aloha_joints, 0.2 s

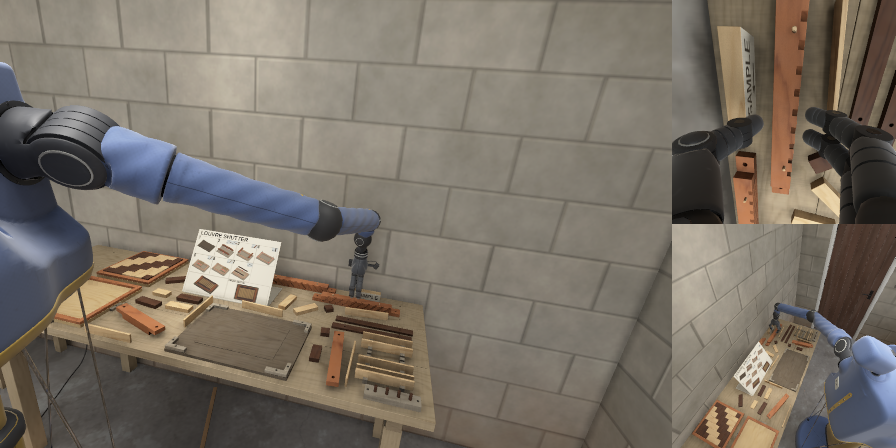R joints 31 69 -31 47 -73 -13 -104, 594 -1002 88, 9 -3 -100, -92 37 -10, 50, tips 0 -37 177, 15 35 178, -15 35 178. Torso joints 923. Base. Camera -637 -641 790, 94 -18 -29, -16 -98 9
[0.544, 1.208, -0.542, 0.813, -1.274, -0.222, -1.807, 0.33, 0.000, -0.037, 0.177, 0.015, 0.035, 0.178, -0.015, 0.035, 0.178, 0.923, 0.000, 0.000, 0.000]

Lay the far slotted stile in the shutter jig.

[0.532, 1.194, -0.550, 0.801, -1.234, -0.225, -1.819, 0.33, 0.000, -0.038, 0.177, 0.015, 0.035, 0.178, -0.015, 0.036, 0.178, 0.923, 0.000, 0.000, 0.000]
